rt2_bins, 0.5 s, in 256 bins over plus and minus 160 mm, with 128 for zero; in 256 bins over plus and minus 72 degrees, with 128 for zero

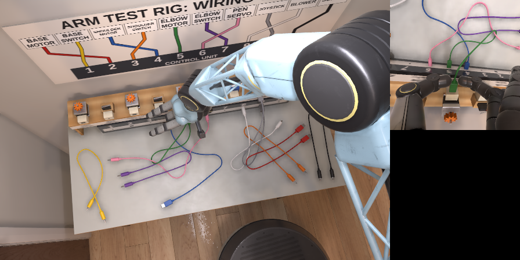R 717 263 142, 14 10 -99, -1 100 10, 13, tips 0 -19 158, 30 123 159, 0 17 160, -30 119 162. Base. Camera 361 338 1157, 28 -8 -96, -27 -96 0

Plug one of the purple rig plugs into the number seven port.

0 91 176 151 131 127 175 204 128 123 127 128 128 128 128 133 128 128 130 127 128 128 128
